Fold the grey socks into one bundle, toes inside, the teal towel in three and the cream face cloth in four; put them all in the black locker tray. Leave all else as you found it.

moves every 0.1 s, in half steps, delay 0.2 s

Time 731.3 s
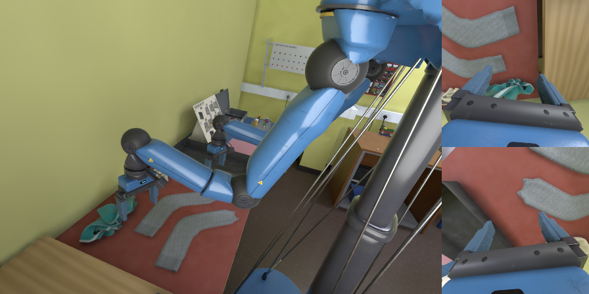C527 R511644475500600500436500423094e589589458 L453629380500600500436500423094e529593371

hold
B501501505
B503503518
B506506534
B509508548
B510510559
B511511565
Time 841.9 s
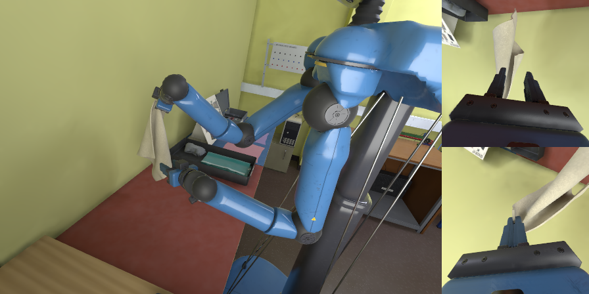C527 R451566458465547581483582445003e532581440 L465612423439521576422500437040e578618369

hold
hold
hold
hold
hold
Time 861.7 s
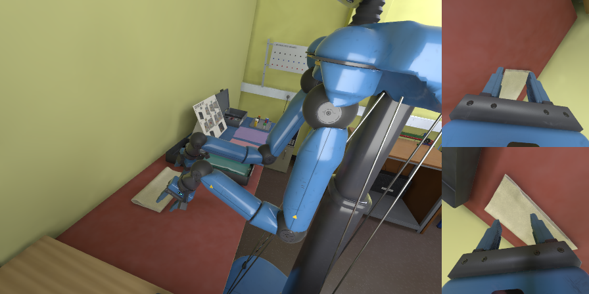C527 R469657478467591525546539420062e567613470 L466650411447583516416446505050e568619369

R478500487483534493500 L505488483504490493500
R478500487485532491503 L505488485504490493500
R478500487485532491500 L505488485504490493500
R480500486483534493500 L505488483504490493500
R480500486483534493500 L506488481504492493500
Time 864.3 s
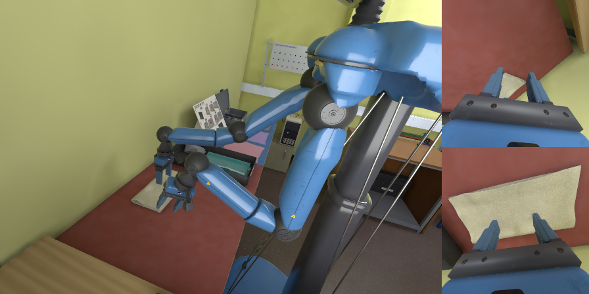C527 R453664468499600500468499405071e532590471 L470641399460591514409464479050e564619371

R504540501500500502500
R502538500
R500524500500498502500
hold
R502512500500500500490
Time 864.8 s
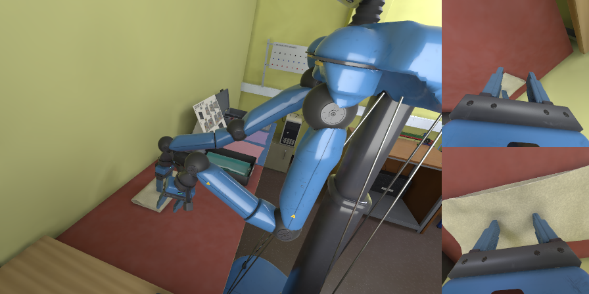C527 R453674468497600500468499405071e529588471 L470641399460591514409464479050e564619371

R502512500498500500490
R502512500498500500490
R502512500500500500490
R504512499500500500494
hold
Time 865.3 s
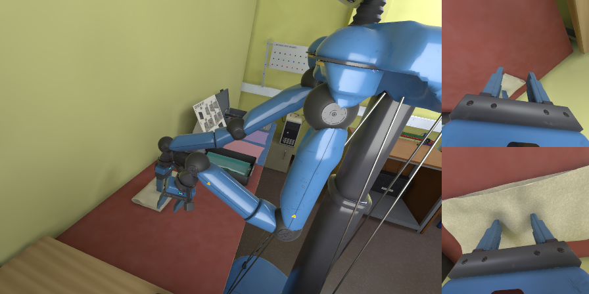C527 R453674468496600500468499405063e529587471 L470641399460591514409463479050e564619371

hold
hold
R504512499498500500490 L498500502
R504512499498500500490
R504512501498500498494
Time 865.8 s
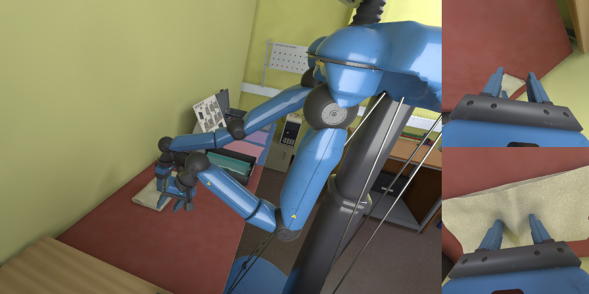C527 R453674468496600500468499405050e529588470 L470641399460591514409463479050e564619371

hold
hold
R504512501500500500500
R504512501500500500490
R504512499500500500490
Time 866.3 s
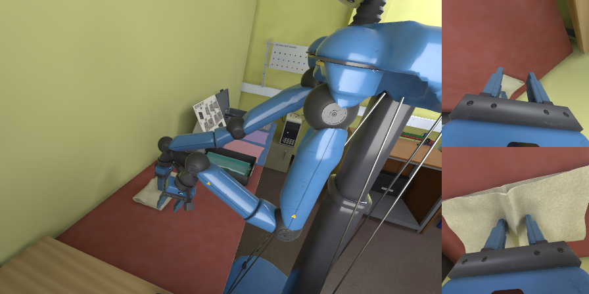C527 R453674468496600500468499405042e529587471 L470641399460591514409463479050e564619371

R504512499500500500493
hold
R506512501
R506512501498500498500
R506512501498500498490
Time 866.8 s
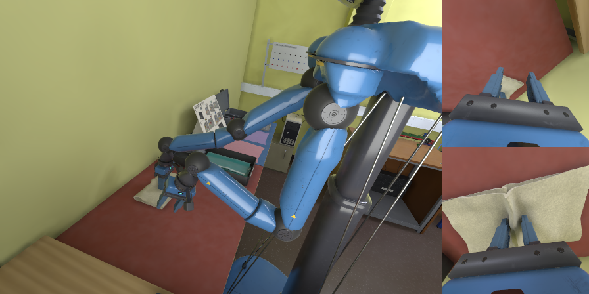C527 R452674468496600500468499405028e530588470 L470641399460591514409463479050e564619371

R506512501500500498490
R506512501500500500492
hold
hold
hold
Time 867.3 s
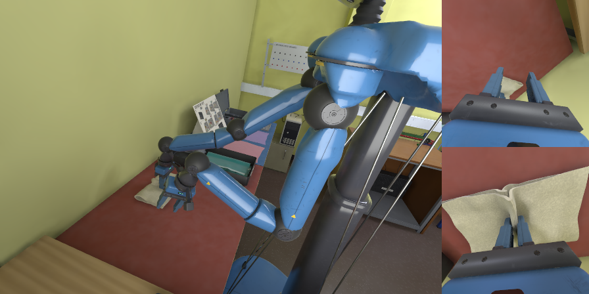C527 R452674468495600500468498405014e530588471 L470641399460591514409463479050e564619371

R504514499500500498493
R504514499500500498493
R506514501498500498494
R506514501498500498494
R506514501500500498495
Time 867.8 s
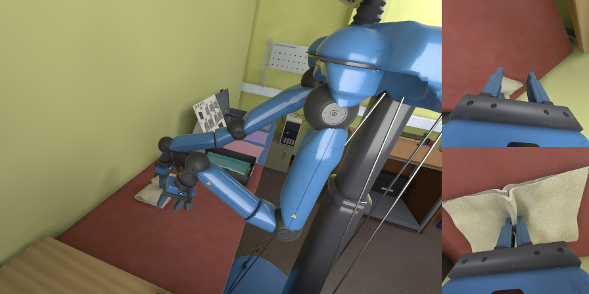C527 R452674468496600500468499405010e529588471 L470641399460591514409463479050e564619371

R506514501500500498495
R506514499500500500495
hold
hold
hold
